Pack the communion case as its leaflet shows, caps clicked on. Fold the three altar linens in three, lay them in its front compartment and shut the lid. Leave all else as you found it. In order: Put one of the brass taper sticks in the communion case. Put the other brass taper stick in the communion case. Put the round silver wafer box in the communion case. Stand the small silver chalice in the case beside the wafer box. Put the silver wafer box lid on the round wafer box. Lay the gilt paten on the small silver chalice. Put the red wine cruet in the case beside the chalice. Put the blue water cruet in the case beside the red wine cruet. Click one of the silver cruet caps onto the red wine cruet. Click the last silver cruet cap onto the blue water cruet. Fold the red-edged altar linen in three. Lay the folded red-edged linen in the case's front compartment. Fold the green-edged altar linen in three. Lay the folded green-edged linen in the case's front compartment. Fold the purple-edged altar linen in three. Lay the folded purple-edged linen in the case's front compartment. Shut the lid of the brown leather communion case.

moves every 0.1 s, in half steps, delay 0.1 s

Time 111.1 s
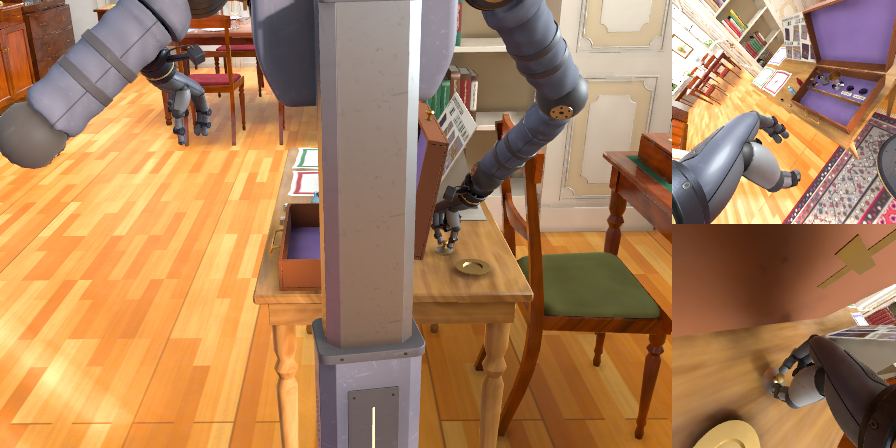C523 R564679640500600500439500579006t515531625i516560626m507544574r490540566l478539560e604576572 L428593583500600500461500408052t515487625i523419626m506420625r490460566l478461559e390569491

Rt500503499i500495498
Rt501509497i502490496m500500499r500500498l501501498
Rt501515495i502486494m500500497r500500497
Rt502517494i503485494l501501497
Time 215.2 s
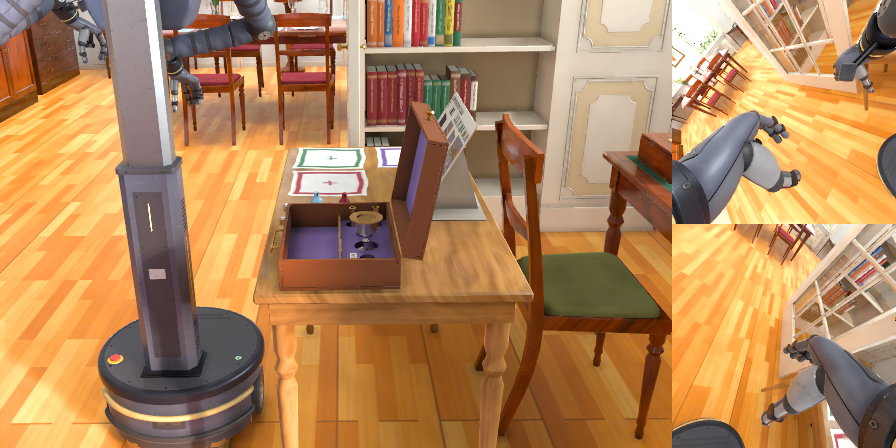C523 R372635832500600499532501595096t514491624i521603625m504602625r487603622l472602604e441570823 L304594826500600499448499414052t515487625i523419626m506420625r490460566l478461559e253569742

B530500497
B524500499
B518500499
B511500500
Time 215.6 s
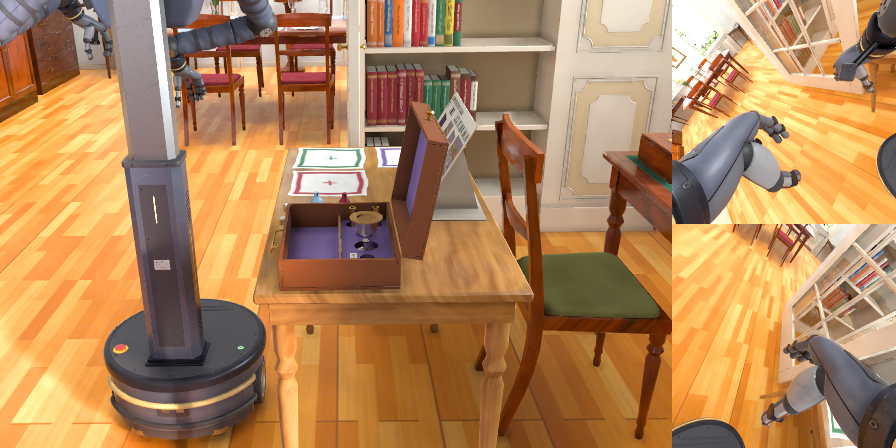C523 R372635844500600500532500595096t514491624i521603625m504602625r487603622l472602604e441570834 L305594838500600499448499415052t515487625i523419626m506420625r490460566l478461559e253569753

B504500500
B500500498
L500498494 B499500493
B500500485
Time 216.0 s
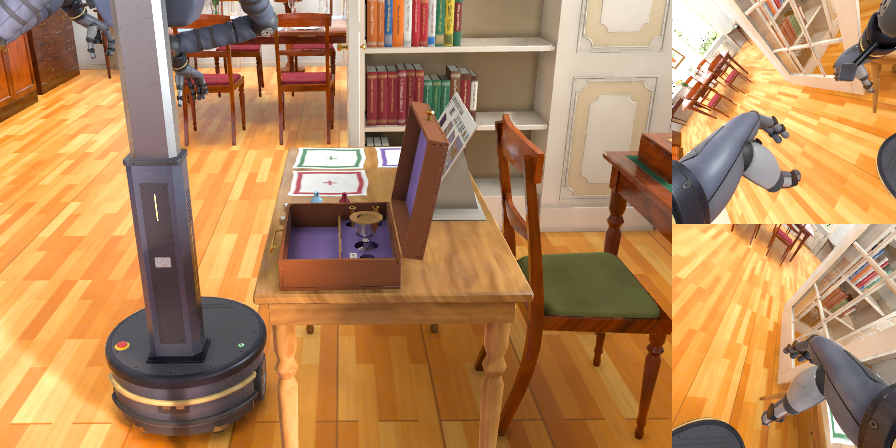C523 R373634845500600500533500594096t514491624i521603625m504602625r487603622l472602604e442570834 L306593840500600500447499415052t515487625i523419626m506420625r490460566l478461559e253569756

B500500477
L502502506 B500500470
R502500500 B500500464
B500500458
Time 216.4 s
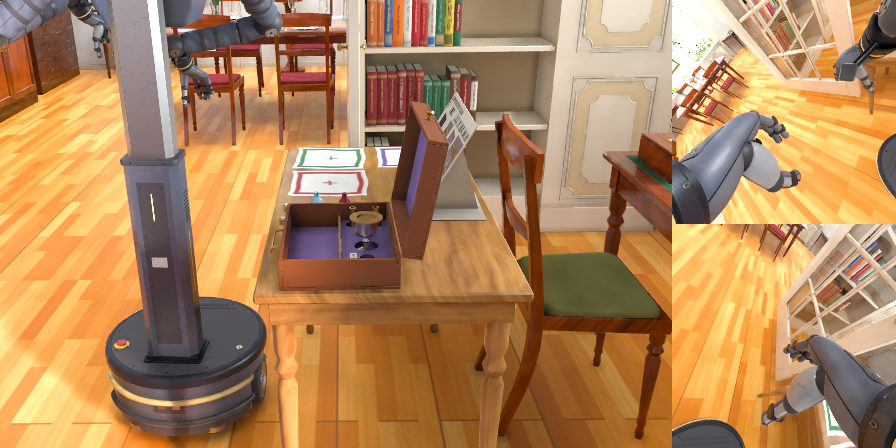C523 R380635845500600500540500592096t514491624i521603625m504602625r487603622l472602604e449570827 L312594845500600499441499419052t515487625i523419626m506420625r490460566l478461559e254569766

B500500452
R502500500 B500500446
L502500502 B500500441
B500500437
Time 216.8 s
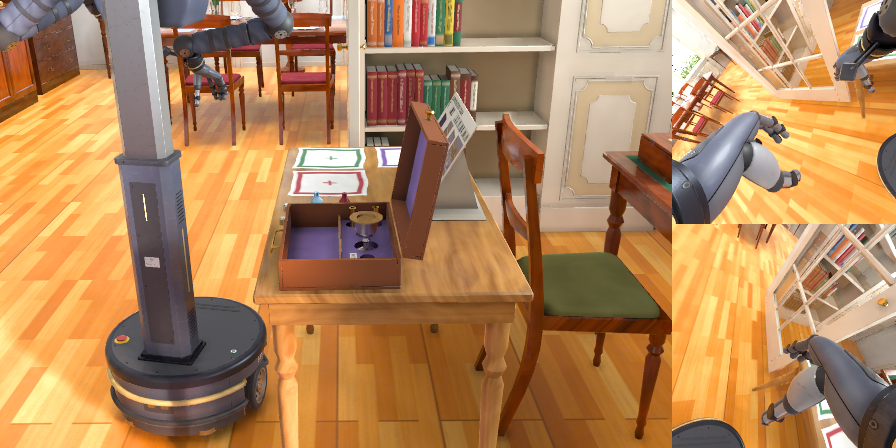C523 R393635842500600500554500584096t514491624i521603625m504602625r487603622l472602604e460570813 L327593853500600500429499429052t515487625i523419626m506420625r490460566l478461559e257569785

B500500432
B500500428
L502498498 B500500425
B500500423
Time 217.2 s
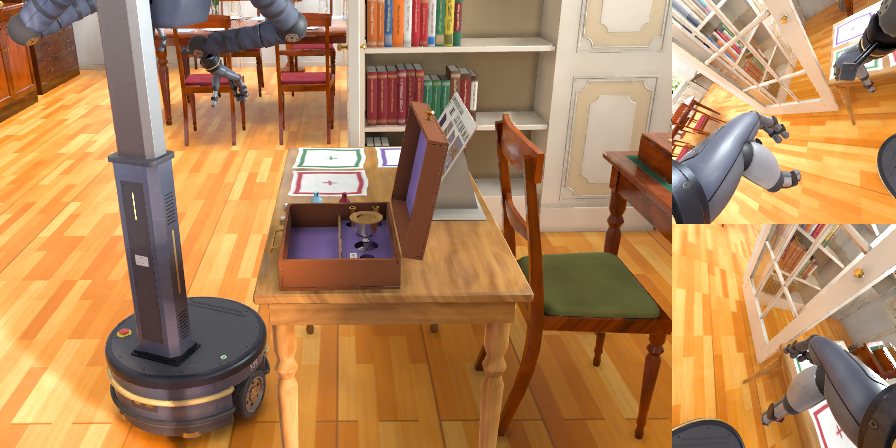C523 R411635835500600500570500571096t514491624i521603625m504602625r487603622l472602604e470570793 L348593860500600500416499446052t515487625i523419626m506420625r490460566l478461559e266569809

B500501420
R500500498 B500501418
L500500500500502498500 B501501417
B501501417
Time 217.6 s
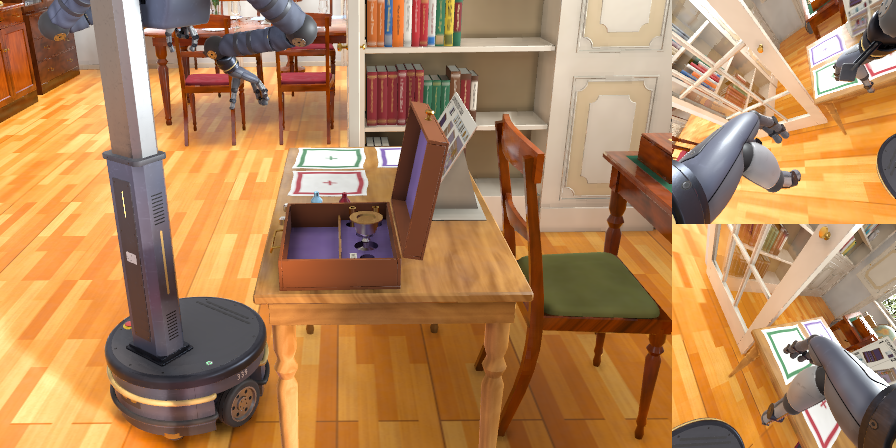C523 R429635823500600500586500552096t514491624i521603625m504602625r487603622l472602604e476570767 L375593862500600500405499469052t515487625i523419626m506420625r490460566l478461559e283569834

L500500498500500500500 B500501416
B500501416
B500501418
B500501420
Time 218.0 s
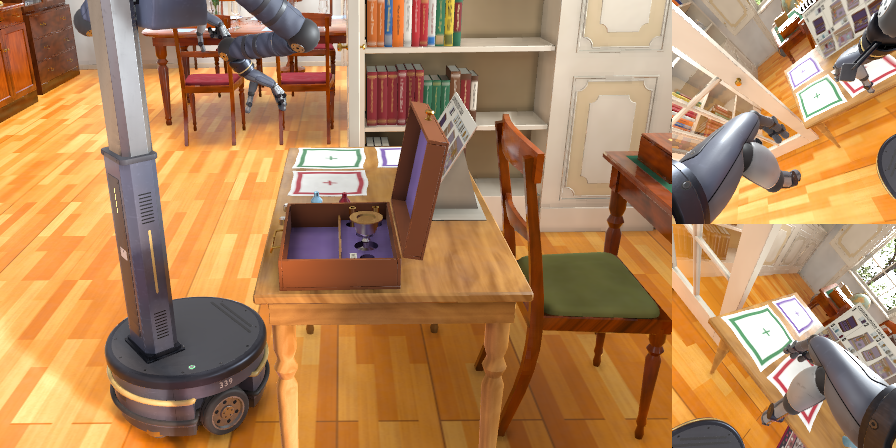C523 R445635805500600500596500528096t514491624i521603625m504602625r487603622l472602604e476570740 L402593857500600500400500494052t515487625i523419626m506420625r490460566l478461559e305569853

B500501422
B501501425
B501501429
B501501432
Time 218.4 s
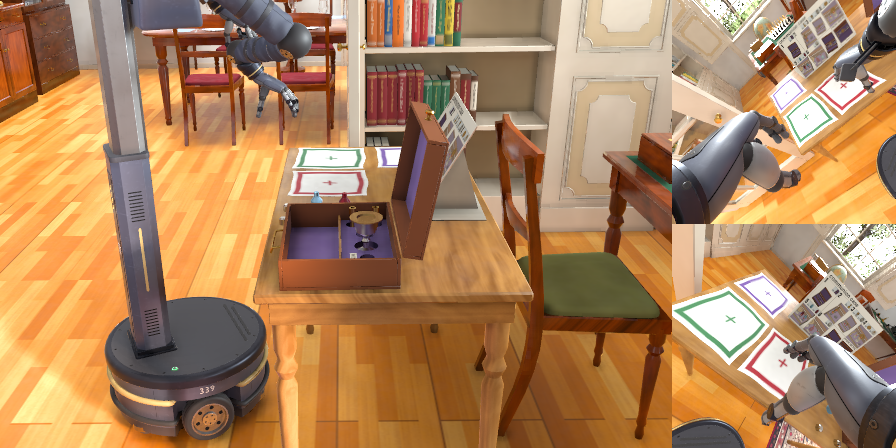C523 R454635787500600500600500505096t514491624i521603625m504602625r487603622l472602604e469570716 L425593847500600500402500518052t515487625i523419626m506420625r490460566l478461559e329569866

B500501436
B500501441
B501501447
B501501453
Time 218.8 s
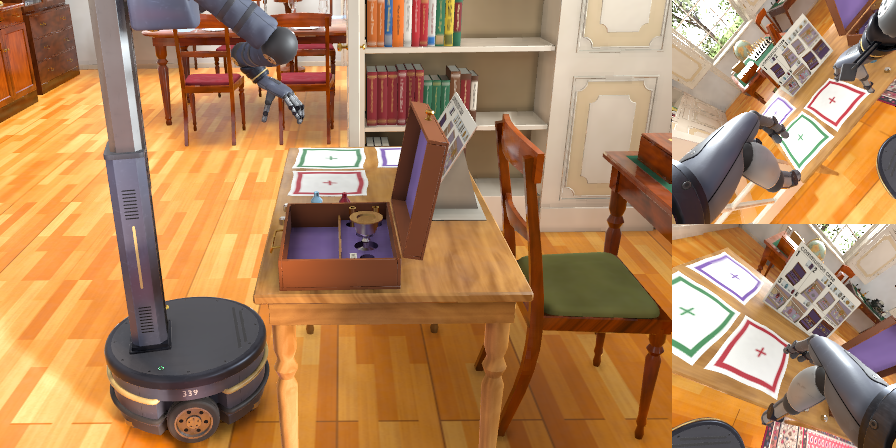C523 R458635770500600500599500486096t514491624i521603625m504602625r487603622l472602604e460570699 L441593835500600500407500536052t515487625i523419626m506420625r490460566l478461559e350569871

L500500502 B501501458
B500501464
R500500502 B500501470
L498500500 B501501477
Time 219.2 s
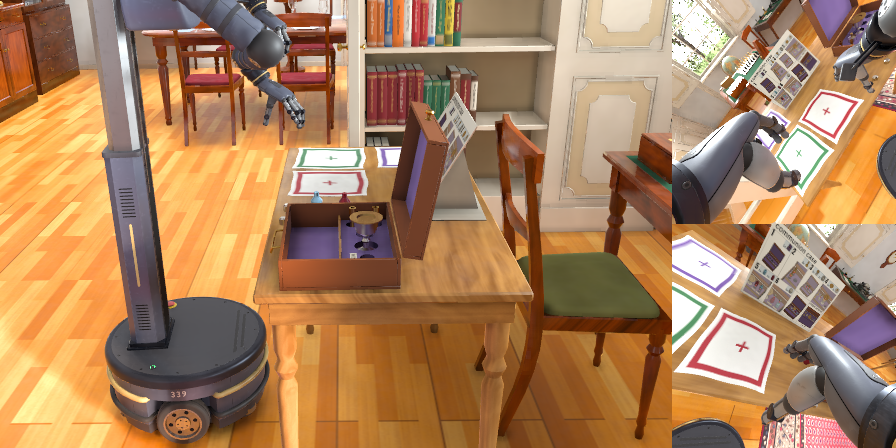C523 R460635759500600500596500474096t514491624i521603625m504602625r487603622l472602604e453570689 L450593826500600500412500547052t515487625i523419626m506420625r490460566l478461559e363569873

B501501484
L498500502500498500500 B500501490
hold
hold
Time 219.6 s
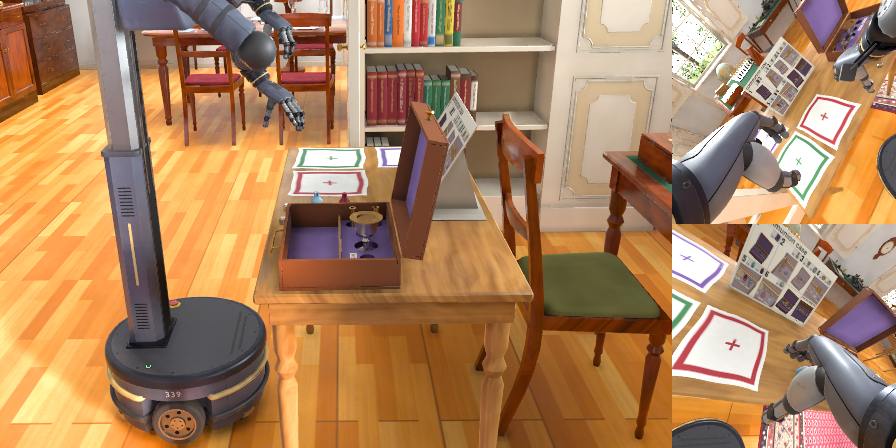C523 R460635755500600500595500469096t514491624i521603625m504602625r487603622l472602604e451570686 L453593823500600500414500551052t515487625i523419626m506420625r490460566l478461559e367569873

hold
hold
L502500500
hold
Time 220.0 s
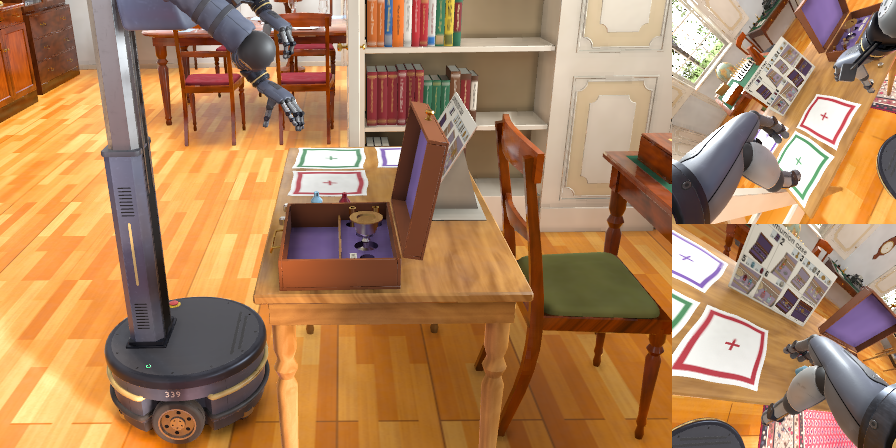C523 R460635756500600500595500470096t514491624i521603625m504602625r487603622l472602604e451570686 L453593823500600500414500550052t515487625i523419626m506420625r490460566l478461559e367569873

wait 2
B500500500
Rt501499500m500501500r500497500
Rt501498499i501502499m501502500r500477498l501488505
Rt500497499i502503499m502503500r501445478l504458502
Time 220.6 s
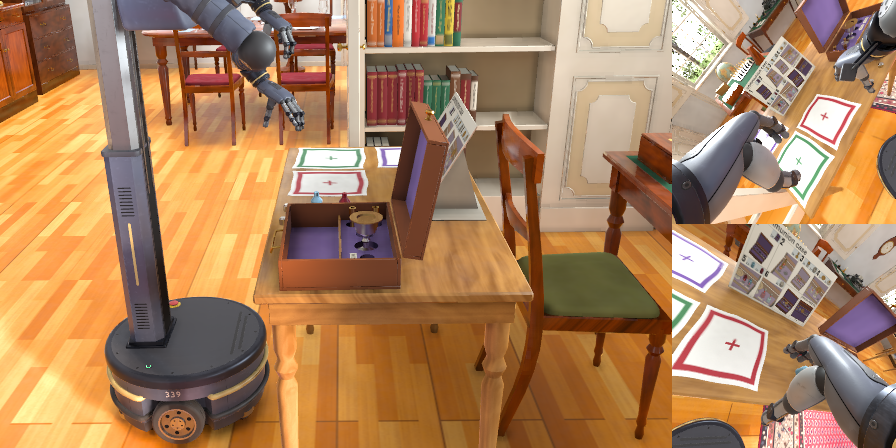C523 R460635756500600500595500470096t515490624i522603625m504603625r487595622l472599605e451570686 L453593823500600500414500550052t515487625i523419626m506420625r490460566l478461559e367569873

Ri502503499m502503500r503444452l507440478
Rr504468450l506455454
Rl503482459
Rm500501500l500500478
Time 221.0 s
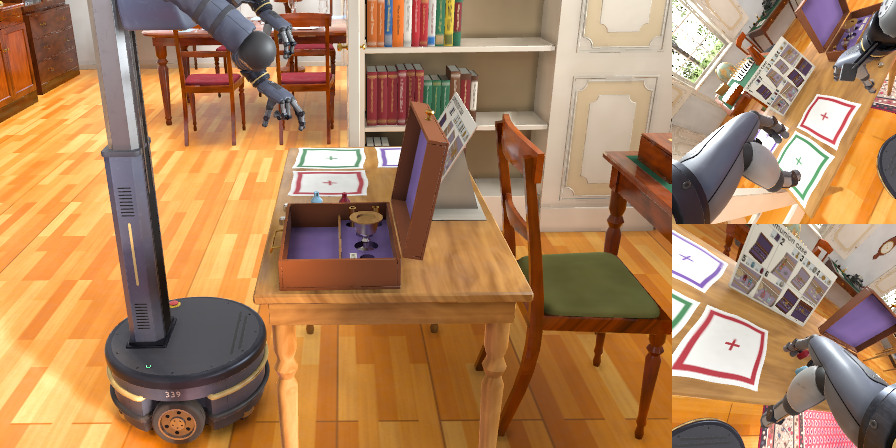C523 R460635756500600500595500470096t515488623i523606624m506606625r490540569l479538567e451570686 L453593823500600500414500550052t515487625i523419626m506420625r490460566l478461559e367569873

Rl500501493
Rr500500498l500501497
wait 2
L500502500
R500498500e502504500 L500506500e500508500
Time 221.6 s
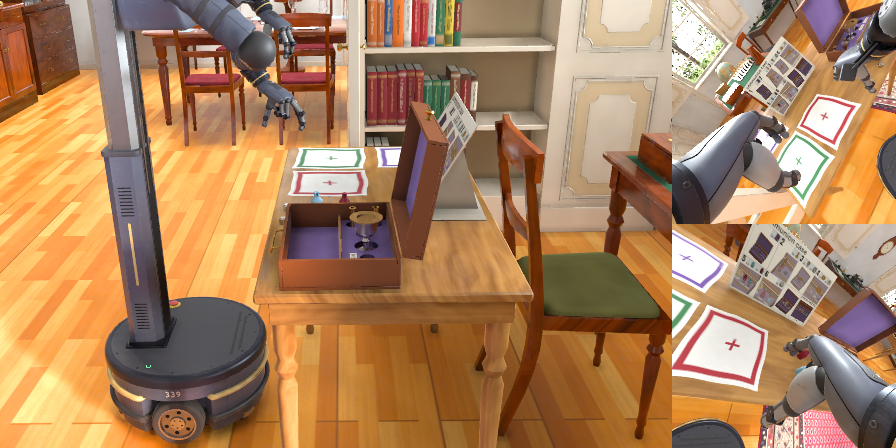C523 R460635756500600500595500470096t515488623i524606624m506606625r490540566l478539560e451570686 L453593823500600500414500550052t515487625i523419626m506420625r490460566l478461559e367569873

Re504508498 L500512500e500514500
Re504512498 L500516500e500518500
Re506514498 L500520500e500520500
Re508518498 L500524500e500526502
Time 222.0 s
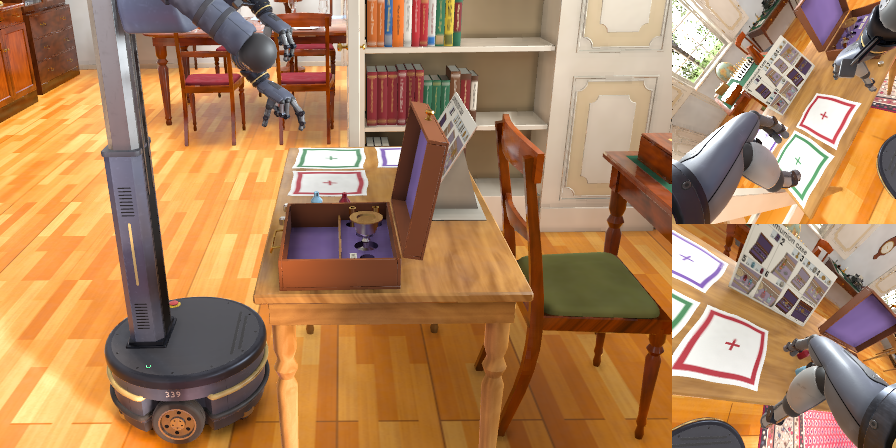C523 R460634756500600500595500470096t515488623i524606624m506606625r490540566l478539560e452572686 L453597823500600500414500550052t515487625i523419626m506420625r490460566l478461559e367573873

Re508520498 L500528500e500530502
Re508522498 L500532500e500532500
Re508524500 L500536498e500536500
Re510526500 L500538498e500538500
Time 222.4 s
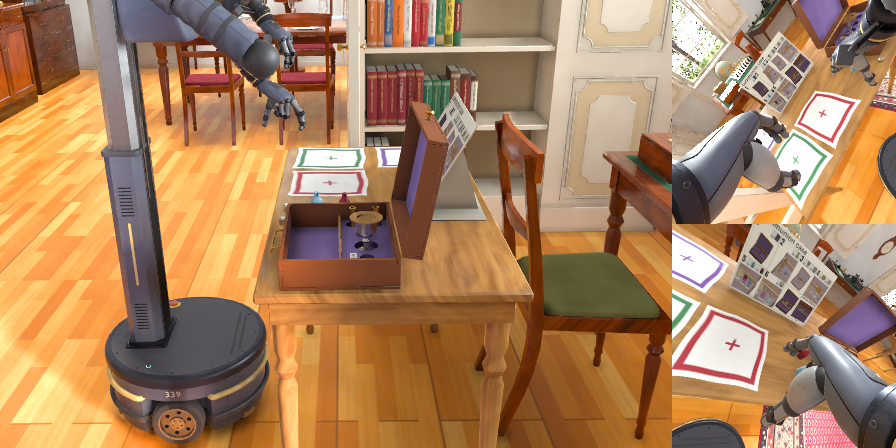C523 R460634756500600500595500470096t515488623i524606624m506606625r490540566l478539560e454577686 L453603823500600500414500550052t515487625i523419626m506420625r490460566l478461559e367580873

Re510526500 L500540500e500540500
Re510528500 L500542500e498540500
Re510528502 L500542500e498540500
Re510528502 L500542500e498540498
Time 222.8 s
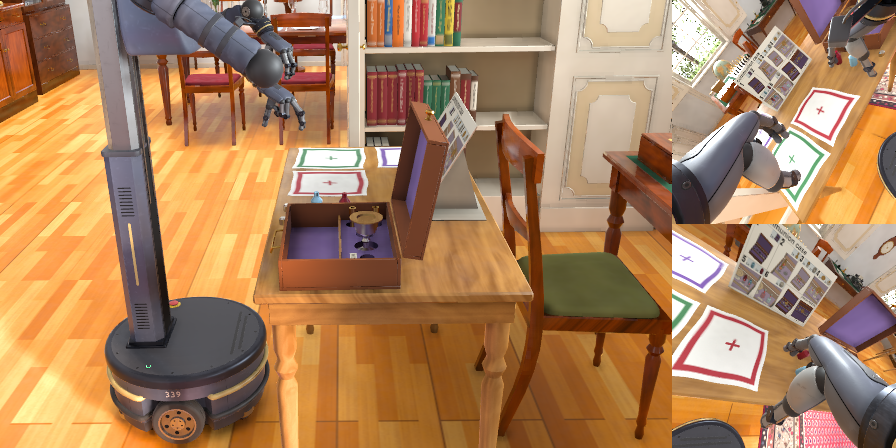C523 R460634756500600500595500470096t515488623i524606624m506606625r490540566l478539560e456583686 L453613823500600500414500550052t515487625i523419626m506420625r490460566l478461559e367589873

Re510524504 L500542500e498540498
Re520510508 L498542500e498540498
Re530494512 L498542500e498540500
Re532486512 L500540500e500540500
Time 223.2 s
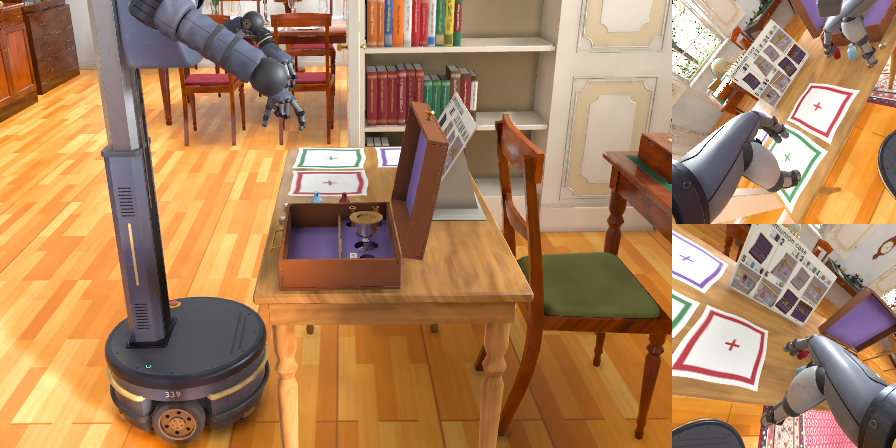C523 R460634756500600500595500470096t515488623i524606624m506606625r490540566l478539560e460585687 L453622823500600500414500550052t515487625i523419626m506420625r490460566l478461559e366598872

Re528488512 L502536500e502540502
Re522492510 L500534500e504540502
Re520496508 L500530500e504538504
Re514496508 L500526498e502532502
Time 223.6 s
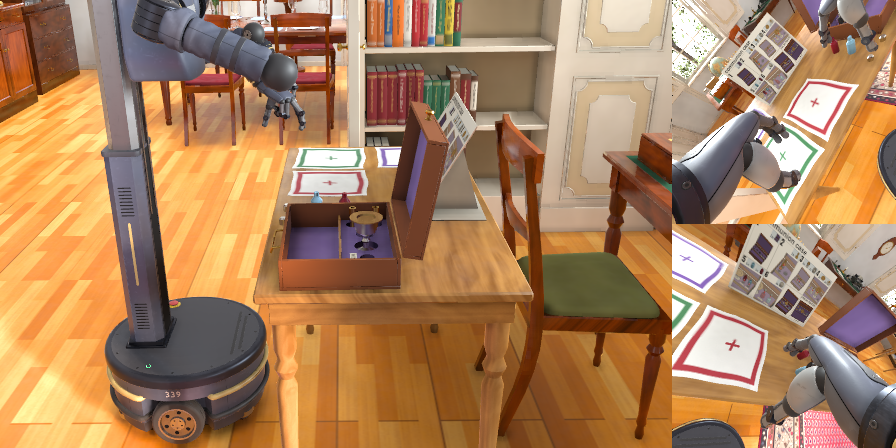C523 R460634756500600500595500470096t515488623i524606624m506606625r490540566l478539560e465584689 L453630823500600500414500550052t515487625i523419626m506420625r490460566l478461559e367606873

R500500500e510496506 L500522498e500524500
Re508498504 L500520500e500518500
R500502500 L500516500e500514500
R500502500 L498510500e500510500
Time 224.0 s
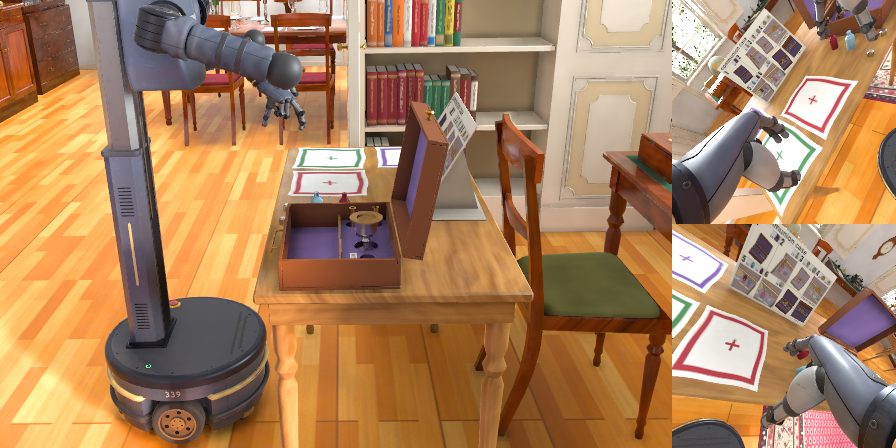C523 R460634756500600500595500470096t515488623i524606624m506606625r490540566l478539560e467583690 L453635823500600500414500550052t515487625i523419626m506420625r490460566l478461559e367611873

hold
L500502500
hold
hold
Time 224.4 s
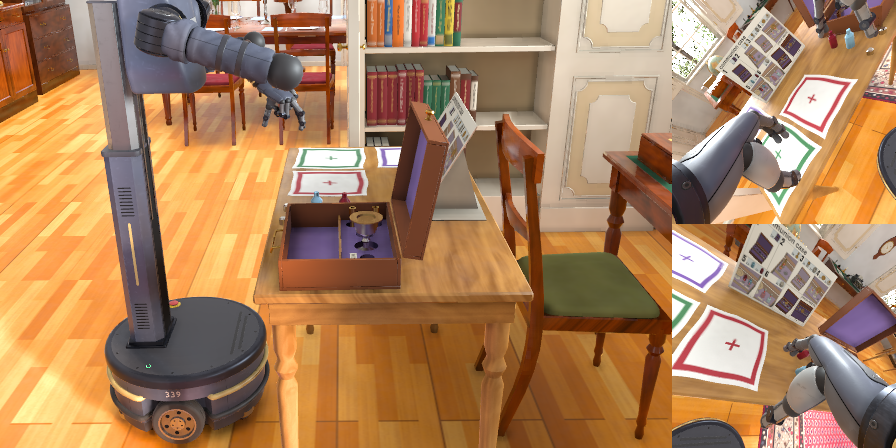C523 R460635756500600500595500470096t515488623i524606624m506606625r490540566l478539560e467584690 L453636823500600500414500550052t515487625i523419626m506420625r490460566l478461559e367611873

hold
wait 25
R504500496t500508501i500494501m500496500e504484496
R510502488t500516501i500485501m500488500e506474488
R518506478500498500500t500515501i500486501m500488500e502480472
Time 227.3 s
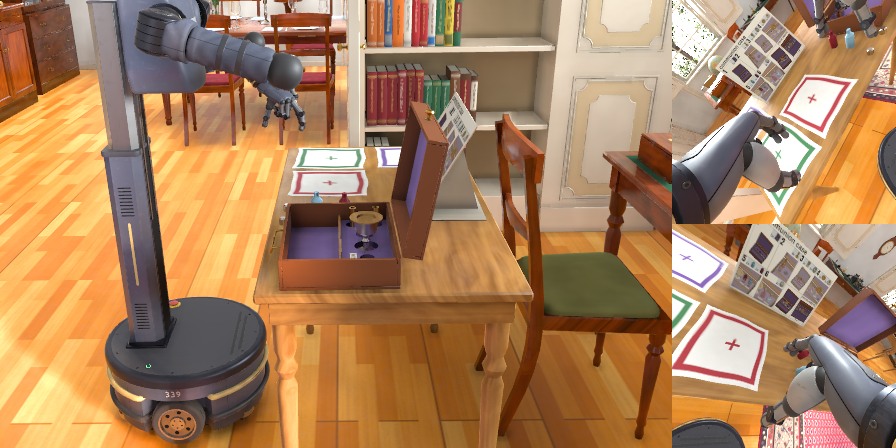C523 R460635755500600500595500470094t515493624i523601625m506604625r490540566l478539560e468581689 L453636823500600500414500550052t515487625i523419626m506420625r490460566l478461559e367611873

R524510470500496500500t500512500i500489500m500488500e497486456
R533514456500496500500t500513500i500489500m500488500e491484440
R543516445500496500500t500514500i500489500m500488500
R549518439500494500500t500512500i500489500m500488500
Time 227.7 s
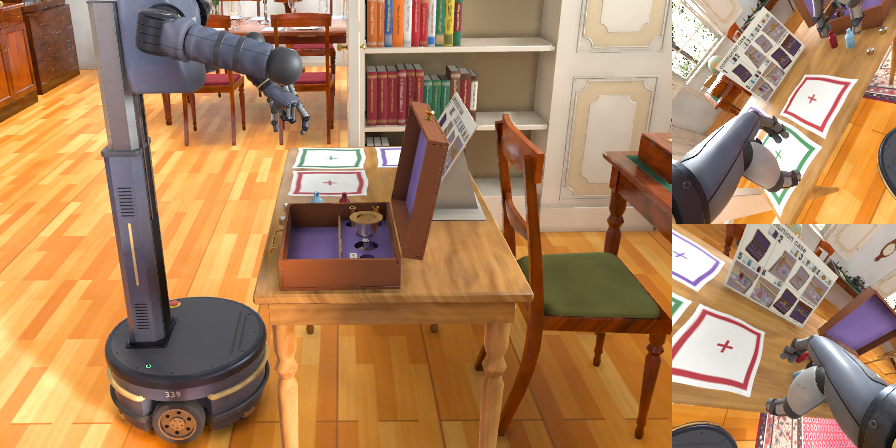C523 R467637747500600499596500472058t515511624i523584626m506587625r490540566l478539560e466577676 L453636823500600500414500550052t515487625i523419626m506420625r490460566l478461559e367611873

R553522435500494500500t500503500i500494500m500488500
R555522433500494500500t500502500i500495500m500495500
R553520433500494500500t500502500i500496500m500495500e467482428
R553520433t501500500i500499500m500499500e467478430
